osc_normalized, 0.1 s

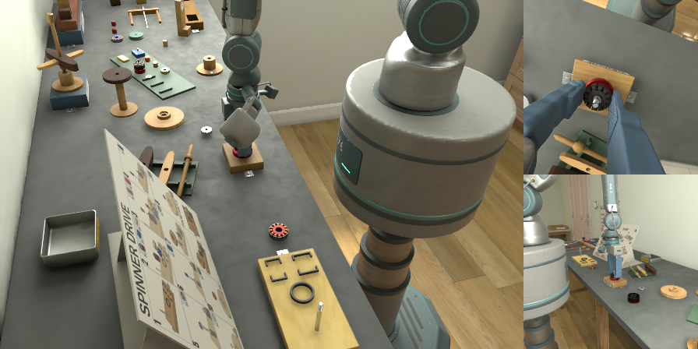R 377 -83 45, -1 0 -100, -10 99 0, 39. Base. Camera 501 797 704, -14 -76 -64, -99 17 2

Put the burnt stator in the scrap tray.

[0.001, 0.000, 0.025, 0.000, 0.000, 0.000, 0.35, 0.000, 0.000, 0.000]
